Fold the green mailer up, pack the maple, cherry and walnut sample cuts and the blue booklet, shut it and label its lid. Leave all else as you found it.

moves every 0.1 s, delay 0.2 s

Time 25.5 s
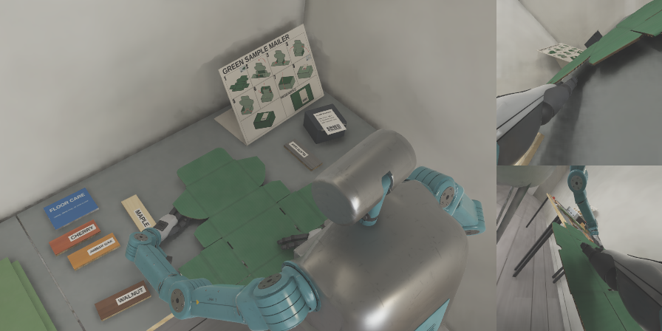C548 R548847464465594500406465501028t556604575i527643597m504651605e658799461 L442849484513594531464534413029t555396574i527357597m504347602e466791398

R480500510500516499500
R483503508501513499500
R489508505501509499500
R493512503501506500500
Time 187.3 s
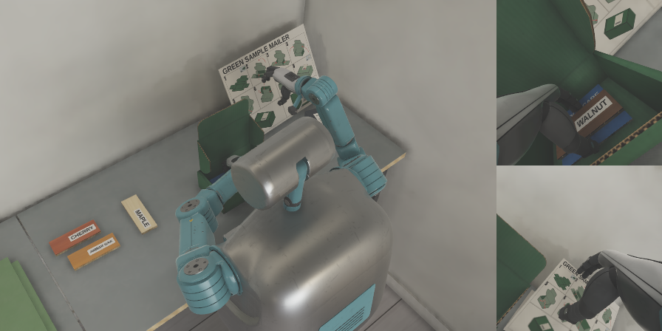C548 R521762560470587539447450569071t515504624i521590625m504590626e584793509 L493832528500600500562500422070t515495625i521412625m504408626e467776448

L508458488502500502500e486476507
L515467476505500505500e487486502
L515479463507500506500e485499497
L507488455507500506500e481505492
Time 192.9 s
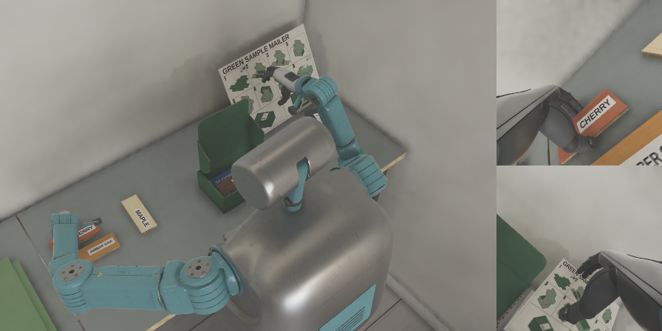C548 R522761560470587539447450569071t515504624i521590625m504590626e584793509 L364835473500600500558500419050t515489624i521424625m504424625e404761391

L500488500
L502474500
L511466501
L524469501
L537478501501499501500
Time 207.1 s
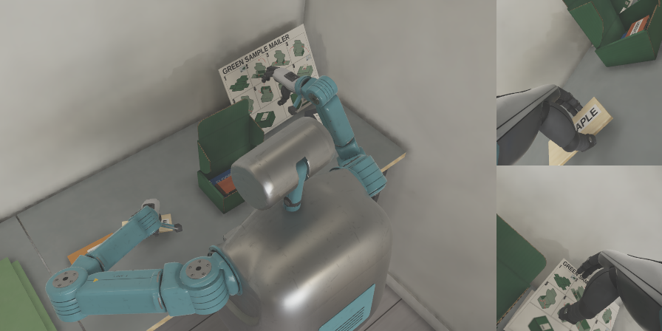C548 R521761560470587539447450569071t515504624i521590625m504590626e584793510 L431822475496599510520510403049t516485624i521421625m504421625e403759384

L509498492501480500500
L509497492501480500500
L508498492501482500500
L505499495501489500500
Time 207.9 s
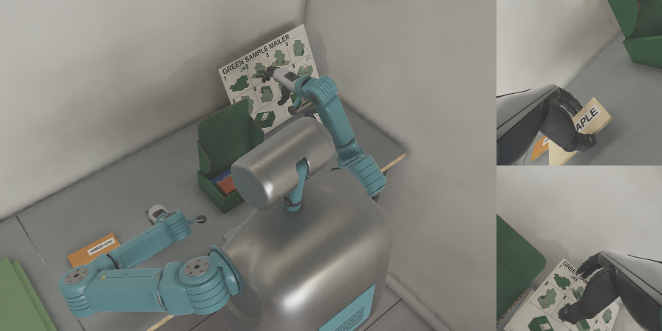C548 R521761560470587539447450569071t515504624i521590625m504590626e584793510 L437820469492599511561514422049t516485624i521421625m504421625e406767391

hold
R500499500 L500499500
R500494499e508491500 L500494500e507511492
R501486499e514480500 L500486500e515519485
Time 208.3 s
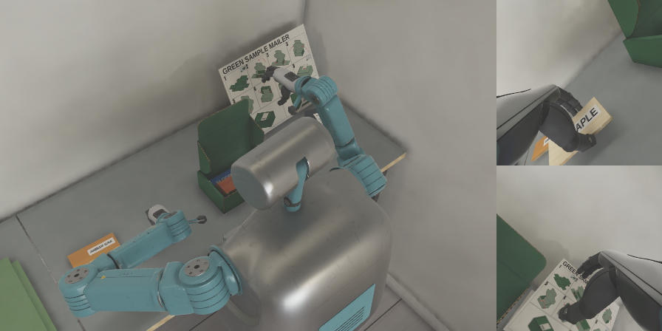C548 R521761560470587539447450569071t515504624i521590625m504590626e584793510 L436820469491599511561514422049t516485624i521421625m504421625e406767391

R501478499e514472500 L501479499e521519483
R500475499e512470500 L500475499e523515485
R500476500e511470500 L499477500e525513487
R500482501e511474497 L499482500e526512489
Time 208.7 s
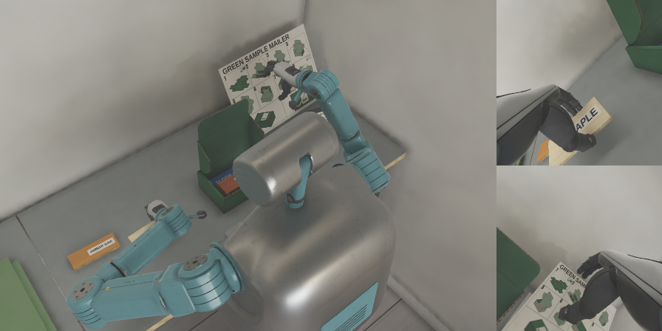C548 R522754560470587539447450569071t515504624i521590625m504590626e588785510 L437813469492599511561514422049t516485624i521421625m504421625e411773386

R500490501e510482497 L500490500e527516491
R499497501e507491498 Le520516495
hold
hold
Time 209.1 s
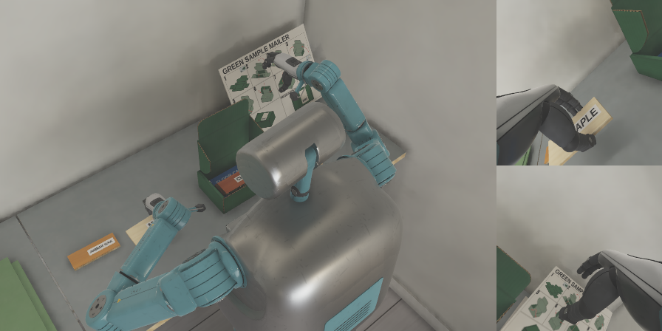C548 R522748560470587539447450569071t515504624i521590625m504590626e592774509 L437807469492599511561514422049t515485624i521421625m504421625e422778381

hold
hold
B499496500
R500500500 B497486500
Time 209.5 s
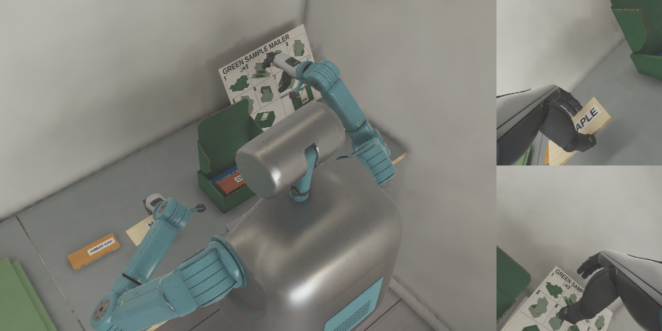C548 R521748560470587539447450569071t515504624i521590625m504590626e593774509 L436807469491599511561514422049t515485624i521421625m504421625e424780380

B493472501
Lt500476495 B490459501
L503499501 B488449501
B486444501
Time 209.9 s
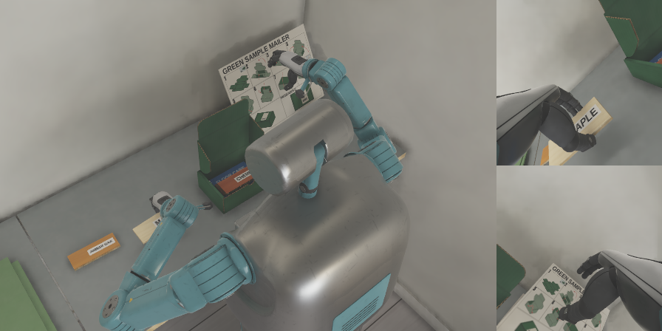C548 R528748563470587539447451569071t515504624i521590625m504590626e598774512 L443807472492599512561514422049t515485624i521421625m504421625e429780383

B486443501
B487446501
B489453501
B492464501
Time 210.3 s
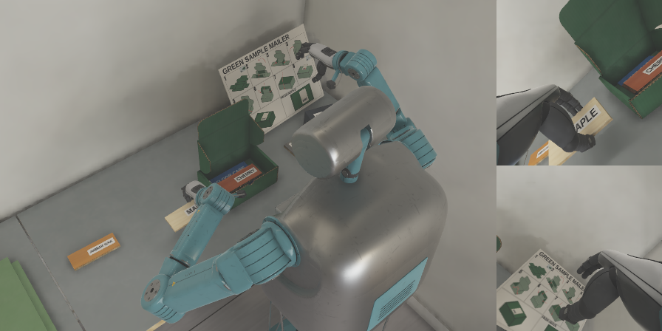C548 R551748574469587539447450569071t515504624i521590625m504590626e620774522 L467807482491599511562514422049t514485624i521421625m504421625e451780392

B495478501
hold
hold
hold
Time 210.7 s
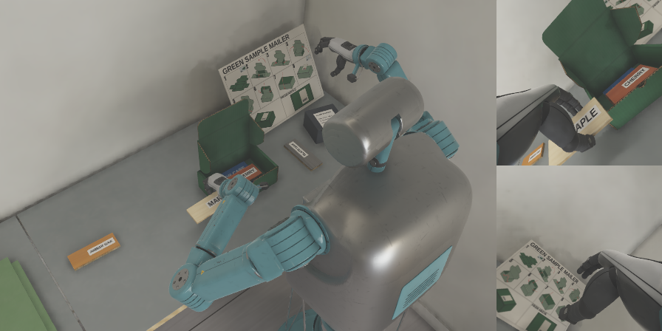C548 R564748580469587539447450569071t515504624i521590625m504590626e635774529 L480807488491599511562514423049t514485624i521421625m504421625e467780399

Lt503476496m500509498
hold
hold
hold
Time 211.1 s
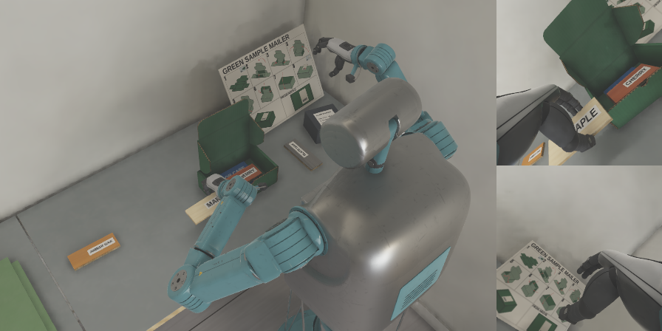C548 R563748579469587539447450569071t515504624i521590625m504590626e635774529 L479807488491599511562514423049t514485624i521421625m504421625e467780399

L515500514
L530501528500501500500
L538501535
L536501534499501500500
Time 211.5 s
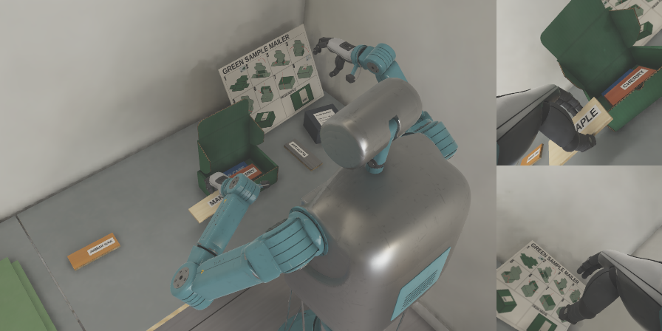C548 R563748579469587539447450569071t515504624i521590625m504590626e635774529 L483807491491599512562514423049t515486624i521421625m504421625e468781401

L534500535e522504543
L531501537499501499500e521499542
L524502541498501498500
L515503543497501497500
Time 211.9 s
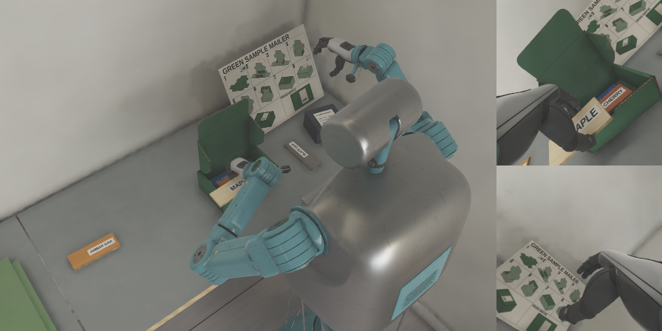C548 R563748579469587539447450569071t515504624i521590625m504590626e635774529 L499808508492599510561513422049t515486624i521421625m504421625e480785425

L502506544496501496500
L491510542495500495500
L486518534495500496500
L486525524497500497500
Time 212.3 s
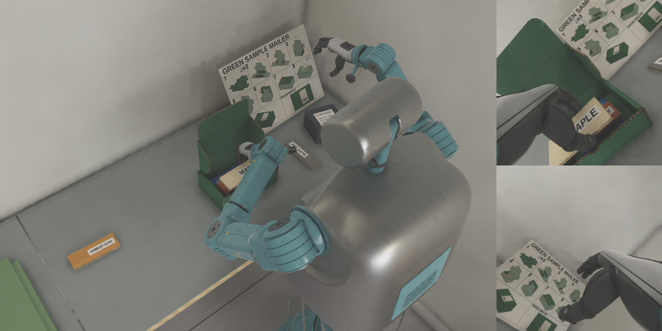C548 R563748579469587539447450569071t515504624i521590625m504590626e635774529 L502810524496600504560506421049t515486624i521421625m504421625e487783437

L490529513499500498500
L494529505
L498525501
L500519500
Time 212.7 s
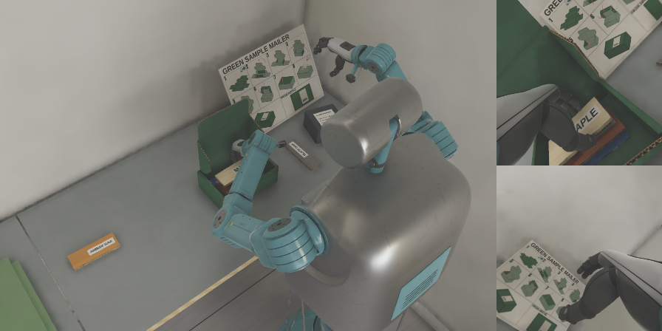C548 R563748579469587539447450569071t515504624i521590625m504590626e635774529 L498820533500600499561499421049t515486624i521421625m504421625e491780444

L500510500
hold
L499500499
hold
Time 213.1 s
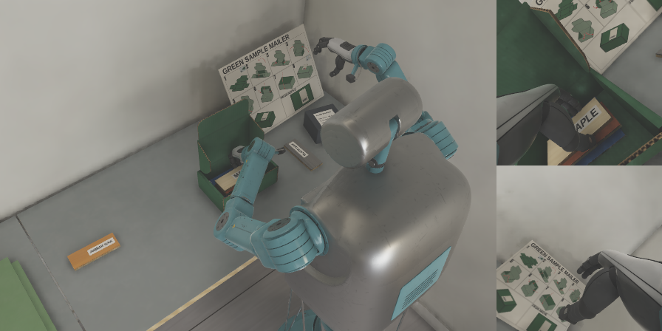C548 R563748579469587539447450569071t515504624i521590625m504590626e635774529 L498827533500600500561500421049t515486624i521422625m504421625e493782442

Rt500497500i500503500m500503499 Lt501481497i500512498m500506498
Rt500491500i500508500m500509499 Lt500494500i500504500m500502500
Rt500487500i500513500m500514500 Lt500501500i500499500m500499500
Rt500488498i500512499m500513500 Lt500501500i500498500m500499500
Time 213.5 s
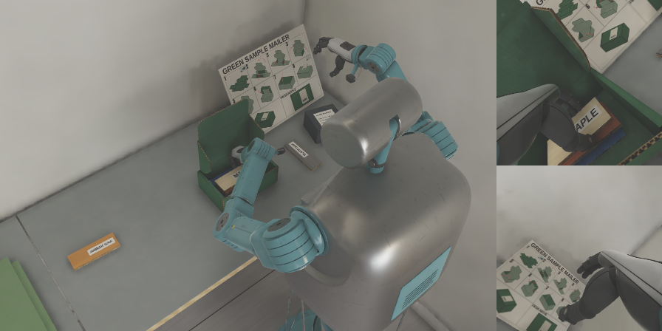C548 R563748579469587539447450569075t515502625i521592625m504592625e635774529 L498827533500600500561500421050t515486624i521421625m504421625e492782442

Lt500501500i500498500m500498500
Lt500502500i500498500m500497500
Lt500505500i500495500m500494500
Lt500507500i500493500m500490500
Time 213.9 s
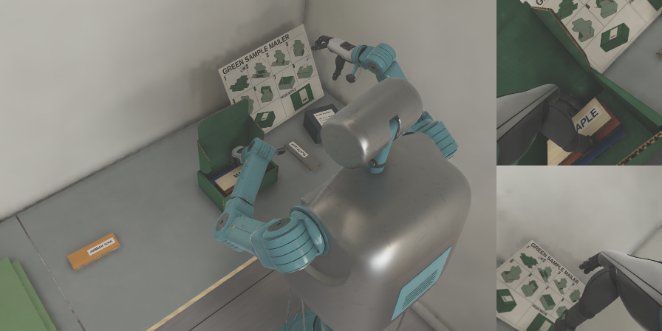C548 R563748579469587539447450569096t515489623i521605624m504606625e635774529 L498827533500600500561500421054t515489625i521419626m504420625e492782442

Lt500505500i500495500m500490500
Lt500502500m500492500
hold
hold
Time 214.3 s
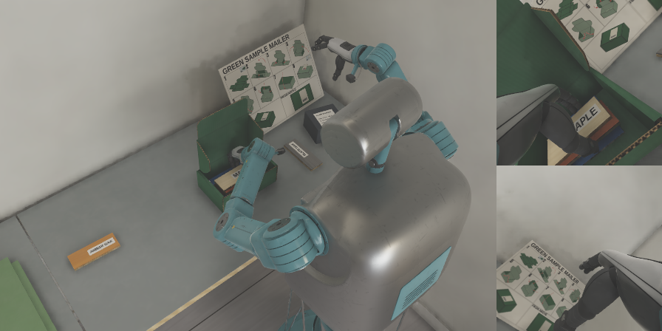C548 R563748579469587539447450569096t515488623i521605624m504607625e635774529 L498827533500600500561500421068t515495625i521413626m504410625e492782442

Lm500499499
Lm500500499
L500498500
L499487500m500501500e493495502
R497502499 L499474497
R482510496498499498500 L499466489501500501500m500502501
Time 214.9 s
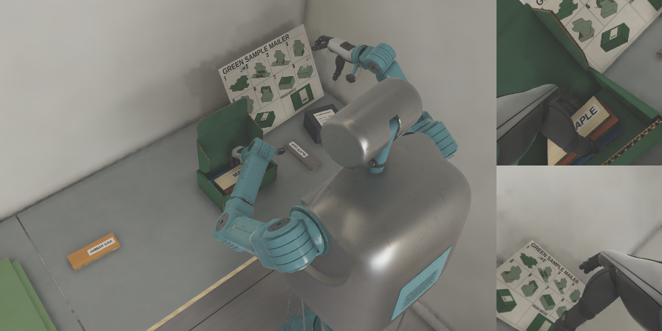C548 R563748579469587539447450569096t515488623i521605624m504607625e635774529 L498827533500600500561500421069t515495625i521413626m504409625e492782442

R466518493497498497500 L500465479503500502500m500502501
R457522491496498496500 L501474465505500505500m500502500
R456524490496498496500 L502484453507500506500m500502500
R457524490496498496500 L498491448507500506500
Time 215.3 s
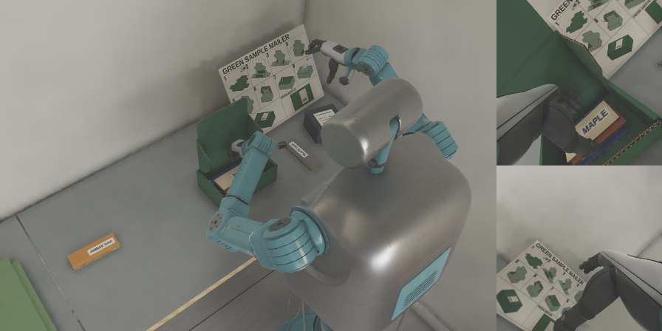C548 R556752578471588536445453569096t515488623i521605624m504607625e630775530 L498814528499600503561503421068t515495625i521413626m504410625e487781440

R457523490496498497500 L490493450506501505500t500499500i500502500m500503500e478507453
R457523490495498497500 L480489457502502502500t500493500i500504500m500505500e473496458
R457524490495498497500 L472483464498504499500t500491500i500504500m500505500
R457524491496498496500 L467477471496505498500t500496500i500505500m500505500
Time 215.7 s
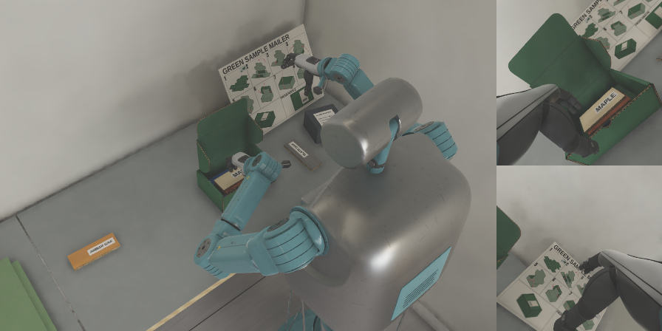C548 R538762574475592530440461570096t515488623i521605624m504607625e616777530 L496808509490599513559516421067t515495625i521413626m504413625e479786422

R457523490496498496500 L466473477495506497500t500497500i500505500m500504500
R457519487497498497500 L468468488494506496500t500498500i500502500m500501500
R457515484497499498500 L472464499493506496500t501488498i500506499m500504499
R457509480497499498500e467490495 L478461512492505496500t500501500i500501500m500501500
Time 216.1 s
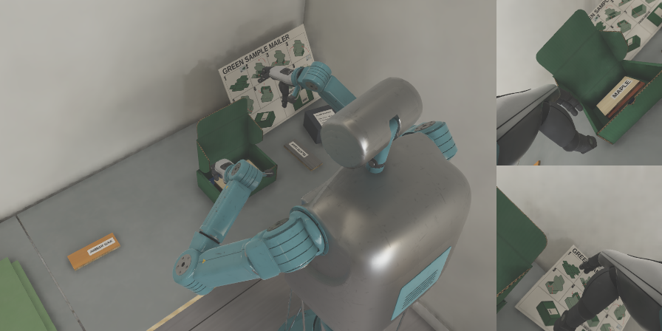C548 R520773570480595523437470571096t515488623i521605624m504607625e602777528 L483799496493599510554512417054t515488625i521419626m504419625e467779409

R457505476497499498500e472481502 L481458521492505495500t500502500
R460504473497500497500e472480502 L484456526492506495500
R464505473497500497500e471485494 L486459525492505496500
R478504481 L492474516495503498500
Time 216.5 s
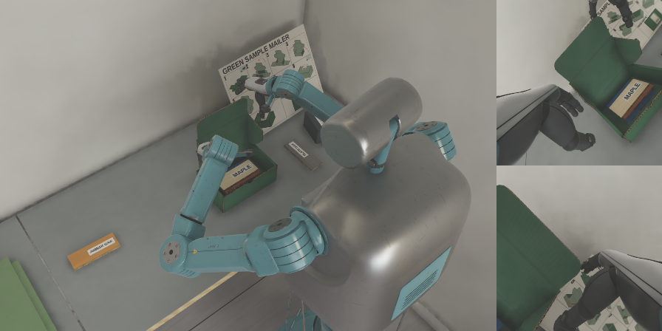C548 R501777561483597518434475571096t515488623i521605624m504607625e589773526 L473783499500600500547500412049t515485624i521421625m504421625e461768417

R492501493 L497490506499501499500
R500500499
L500500500
hold
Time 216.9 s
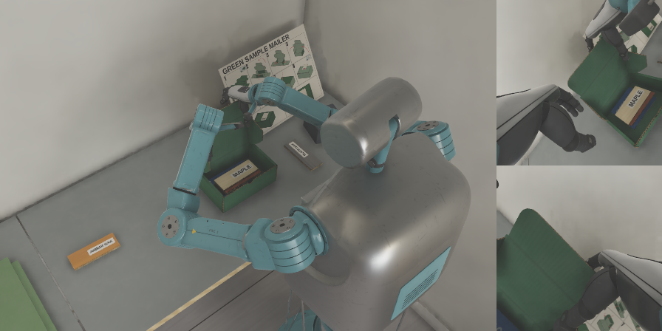C548 R492779554486598516434479572096t515488623i521605624m504607625e580769524 L470772506504600492543491410050t515486624i521421626m504421625e460759428

hold
L499500500
L498500500
hold
hold
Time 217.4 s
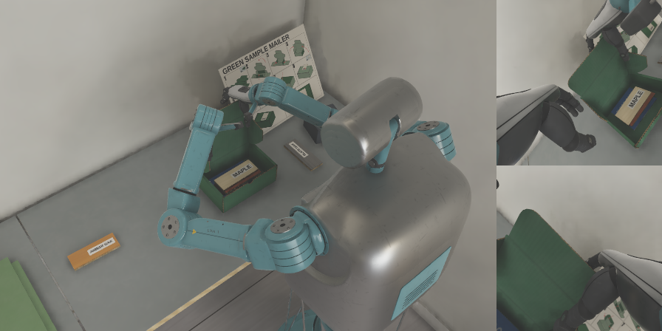C548 R492779554486598516434479572096t515488623i521605624m504607625e580769524 L469772506504600492543491410050t515486624i521421626m504421625e460759428

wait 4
R504508494
R508516488
R512517483501500501500
R514513481503500503500
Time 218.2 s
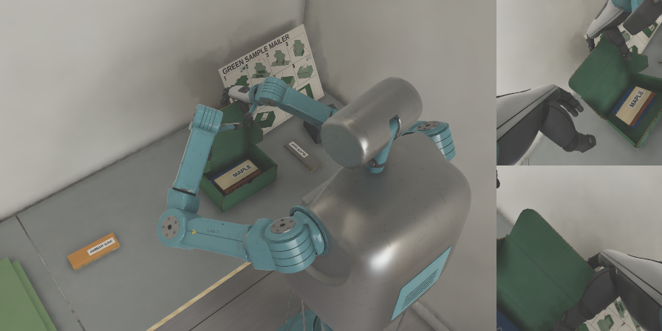C548 R492780553486598516434479572096t515488623i521605624m504607625e581770524 L469772506504600492543491410050t515486624i521421626m504421625e460759428

R515513480504500503500
R516517479504500503500
R515521480505500504500
R514525482506500504500 L499501501
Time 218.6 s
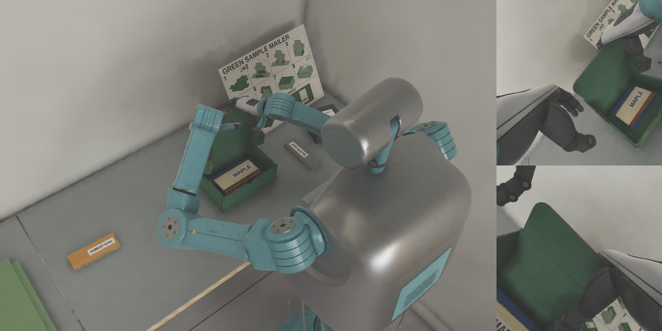C548 R497784545481596520435473571096t515488623i521605624m504607625e588777521 L469772506504600492543492410050t515486624i521421626m504421625e460759428

R510525487507500505500i501502499
R506523492508501507500e523515492
R502518497510501508500
R499517502512500509500
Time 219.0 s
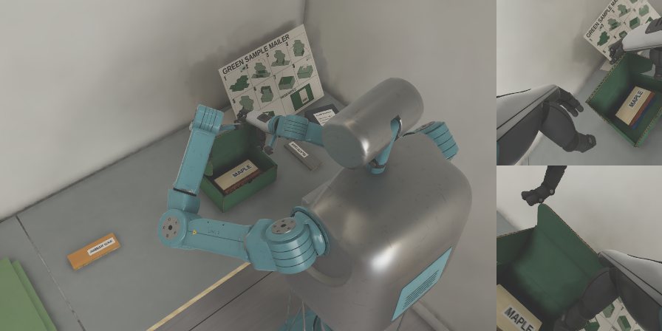C548 R503789538472592529438460567096t515488623i521606624m504607625e597786517 L469772506504600492543491410050t515486624i521421626m504421625e460759428

R495516506512500510500
R493514508512500510500i500499500 L500501504499500500500
R492511510512500511500 L505503521498500499500
R490509512513500511500 L511504539496500498500
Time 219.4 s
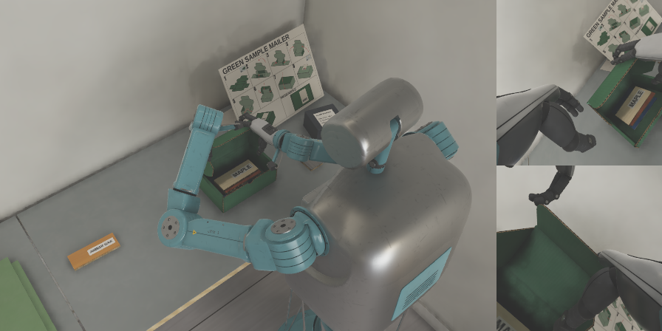C548 R502792538458579545447439559096t515488623i521607624m504607625e605790514 L469772506504600492543492410050t515486624i521421626m504421625e460759428

R489507514513500511500 L515506548495500498500
R489505514513500511500i501500500 L515506549495500498500e523480542
R488503514513500512500i501500500 L515506549495500498500e523472540
R488502514512499511500 L514504546496500498500e525471537
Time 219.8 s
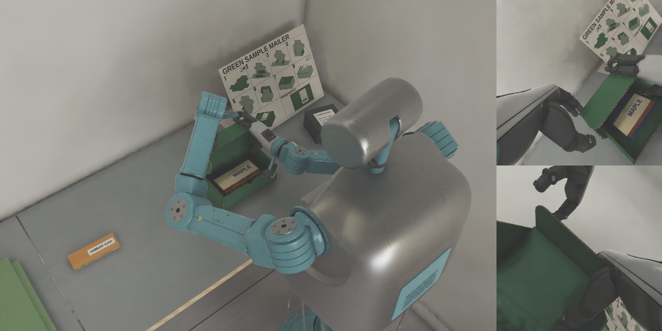C548 R498793543447561558459421545096t515488623i521605624m504607625e607793510 L473773519506599487542486411050t515486624i521421626m504421625e466756440

R492502510508499507500i500502499 L509503529
Ri500503498
R499501501501500501500i500505498
L499500500
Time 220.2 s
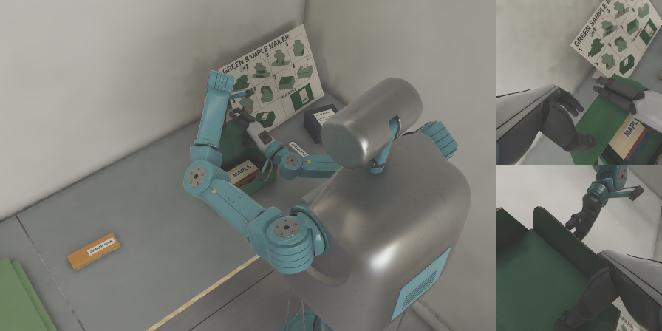C548 R494793548439543566471410532096t515488623i522602625m504607625e604793509 L479775536509598481542479412050t515486624i521421626m504421625e476746455

Ri500506497 L500500501500500500500
hold
Ri500506497
hold
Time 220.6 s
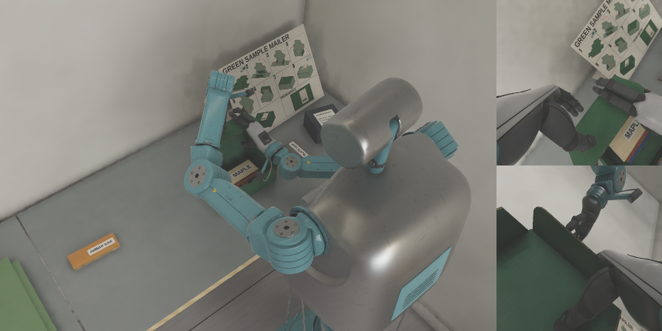C548 R494793548439542567471409531096t515488623i521603625m504607625e604793509 L479775536509598481542479412050t515486624i521421626m504421625e476746455

hold
hold
Ri500505497
hold
hold
hold
hold
Ri501505497
hold
Ri501505497
hold
Ri500505497
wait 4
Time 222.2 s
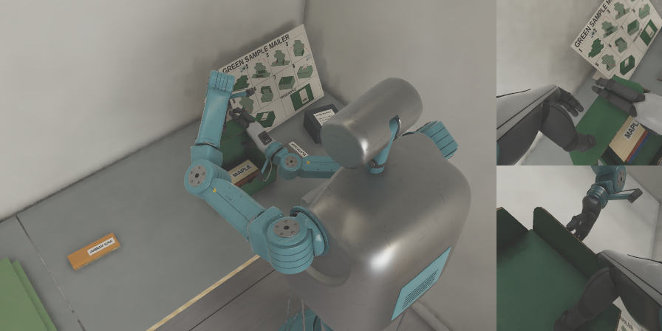C548 R494793548439542567471409531096t515488623i521608623m504607625e604793509 L479775536509598481542479412050t515486624i521421626m504421625e476746455

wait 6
Ri500504498
L499504502
L497510505500499500500
L497514505499499500500
L499515501498499499500
Ri500503498 L502514497498500499500
Ri500501499 L503513496498500498500
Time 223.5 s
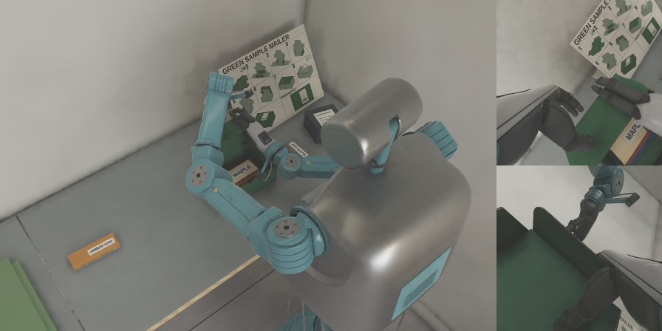C548 R494793548439542567471409531096t515488623i521608623m504607625e604793509 L478778537509598481543479412050t515486624i521421626m504421625e477746455

R501499498i500499500 L503513495497500498500t500499500
R505497493 L503512495496500498500
R508496490 L504512495496500499500t500497500
R509495489i500503499 L504511495497500499500t500496500
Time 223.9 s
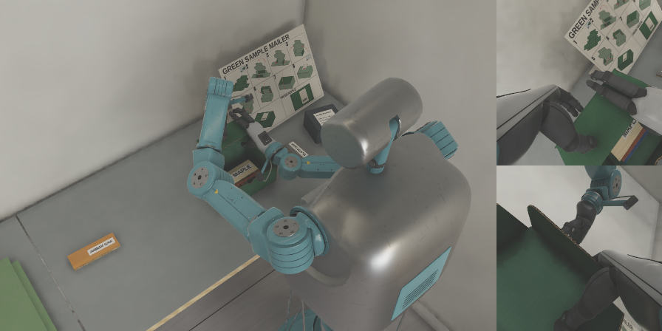C548 R494793548439542567471409531096t515488623i521605624m504607625e604793508 L480783535512597477542475413052t515488624i521421626m504421625e477749455

R512491486 L503510495498500499500
R518481480e516502499 L503507496500500500500t500496500
R525479477 L503505497502500501500t500496500
R533485478 L502504497t500496500
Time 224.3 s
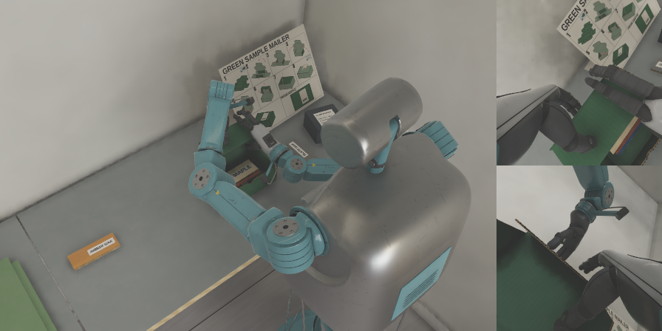C548 R498790543439542567471409531096t515488623i521604625m504607625e608795507 L481787533513595473542470414052t515487624i521421626m504421625e478750455

R538493483499500499500 L504506494505500503500t500495500
R540498489498501498500 L508507489511500506500
R540503497496502497500e537495502 L511509484516500508500t500498500i500501500m500501500
R540506506494503495500 L512510482517500508500t501494499i500505499m500503499
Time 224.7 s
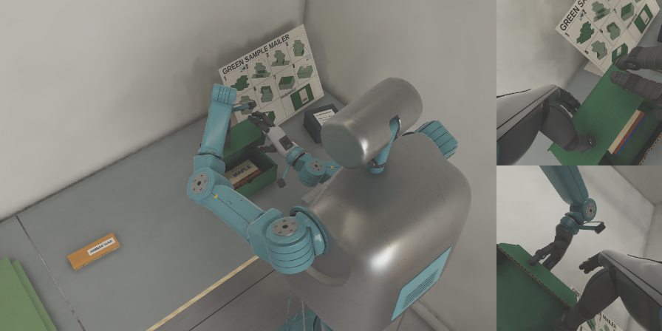C548 R511784534439543566471410532096t515488623i521605625m504607625e620796505 L482788532511597476542474413050t515486624i521421626m504421625e476753452

R539509514492503493500 L513511483517500508500
R539510518491503492500 L512513484517500508500
R540511519491504492500e536480512 L512514484517500508500t501496500
R540511519491504492500 L512515484516500508500e496521470
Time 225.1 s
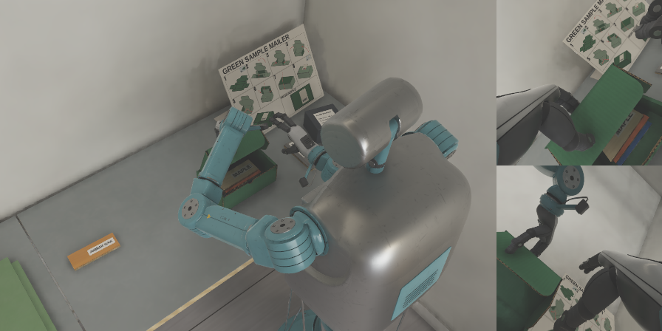C548 R528786535444553564466415540096t515488623i521605625m504607625e636793507 L487791526500600500544500410046t515483624i521422625m504423625e471765439

R531508515493503494500 L511516485516500508500t501495500i500506500m500501500
R515504507 L510517486517500508500
R503501502499501499500 L509517487517500508500
L508518488517500508500m500501500
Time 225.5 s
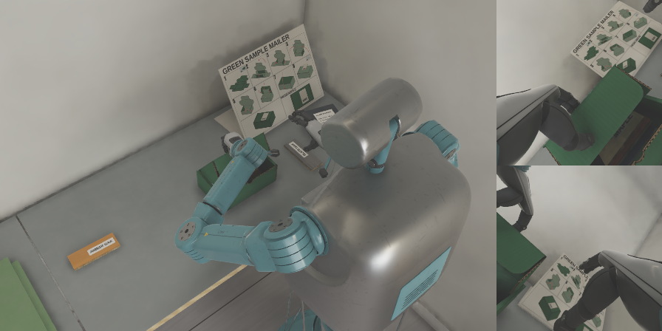C548 R545791542453566559459425552096t515488623i521605625m504607625e650784511 L491797521488596524543526413045t514483624i521422625m504424624e469774427

L507515490513500507500
R500500500 L504509494507501504500
hold
hold
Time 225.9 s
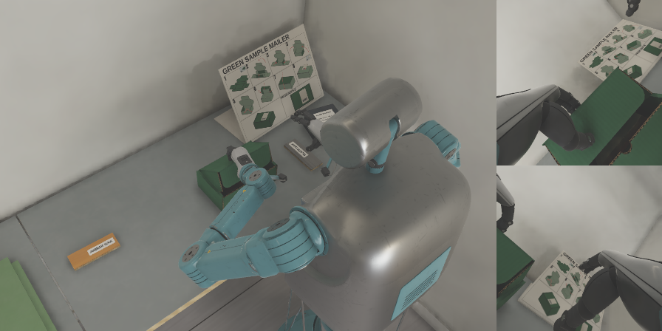C548 R545791542454567559459426553096t515488623i521605625m504607625e651783512 L494803517478587544538550422044t515482624i522422626m504424625e472783416

hold
hold
hold
L501509499507499503500
L503516496512500506500t500496500i500504500
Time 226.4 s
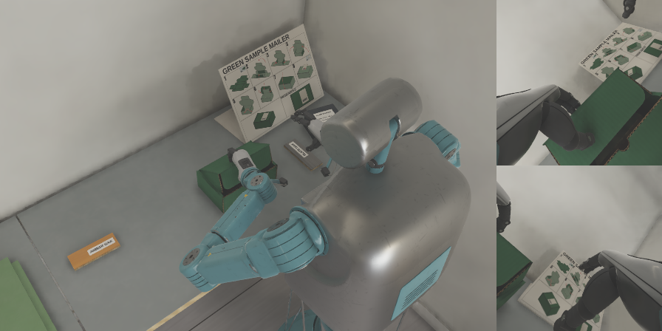C548 R545791542454567559459426553096t515488623i521605625m504607625e651783512 L494803516477586546537552423044t515482624i521422626m504424625e472783414

L507518492t500499500i500501500
L509515492501500500500t500501500i500498500m500499500e504504493
L509512493493500496500t500501500i500498500m500498500
L509511493488500494500t501501500m500498500
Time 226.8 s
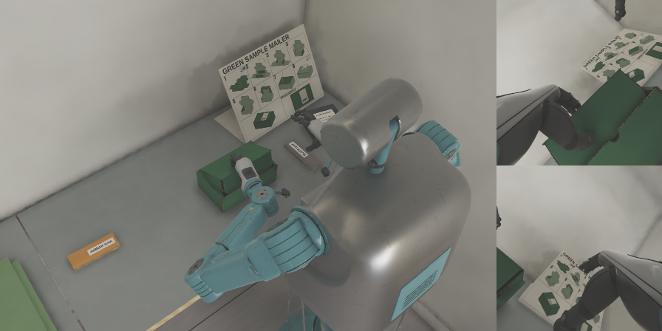C548 R545791542454567559459426553096t515488623i521605625m504607625e651783512 L495808514473579555535561429046t514483624i522422626m504423625e475787410

L508512493486500493500
L506514494487501494500t500501500
L503514496490501495500
L502514498493500497500m500502500
